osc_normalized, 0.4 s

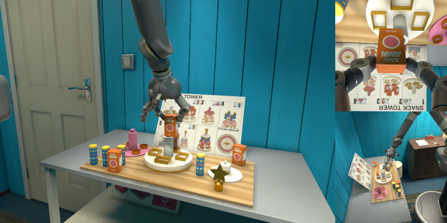R 665 -38 219, 48 16 -86, -29 96 2, 41, tips 0 -34 176, 30 103 173, 0 31 178, -30 103 173. Camera 38 -522 393, 77 61 -19, 62 -78 1

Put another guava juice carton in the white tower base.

[-0.142, 0.090, -0.362, -0.007, 0.004, 0.025, 0.65, 0.000, -0.006, 0.001, 0.000, -0.032, 0.023, 0.000, 0.004, 0.001, 0.000, -0.032, 0.023]
